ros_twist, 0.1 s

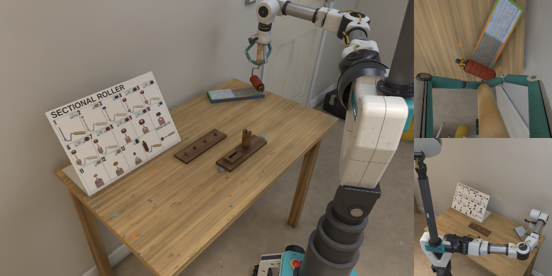R 408 -720 919, 5 -11 -99, 43 -89 12, 2, tips 0 -7 166, 8 5 167, -5 4 167. Base. Camera 240 731 1555, 23 -77 -59, -96 -29 1

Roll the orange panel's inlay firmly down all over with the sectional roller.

twist: {linear: {x: 0.005, y: 0.004, z: 0.005}, angular: {x: 0.00, y: 0.00, z: 0.00}}
gripper: {position: 0.019}
thumb: {thumb_x: 0.000, thumb_y: 0.000, thumb_z: 0.000}
index: {index_x: 0.000, index_y: 0.000, index_z: 0.000}
middle: {middle_x: 0.000, middle_y: 0.000, middle_z: 0.000}
cmd_vel: {linear: {x: 0.000, y: 0.000}, angular: {z: 0.00}}
